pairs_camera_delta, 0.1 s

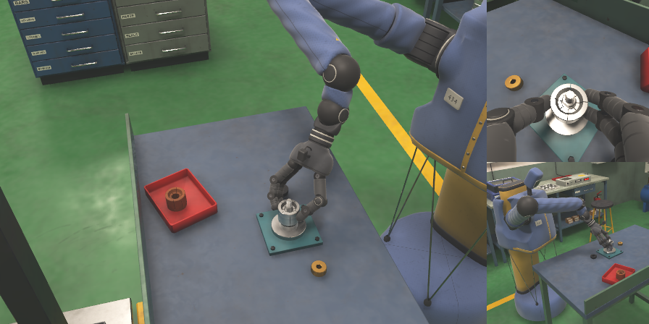R 118 117 1297, -39 91 13, -77 -39 50, 46, tips 0 -35 176, 15 34 178, -15 34 178. Base. Camera 1886, -5 -75 -66

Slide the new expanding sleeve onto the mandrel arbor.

position x=+0 y=+5 z=+4 grip=-15 thumb thumb_x=+0 thumb_y=+30 thumb_z=-11 index index_x=+0 index_y=-24 index_z=-8 middle middle_x=+0 middle_y=-25 middle_z=-7
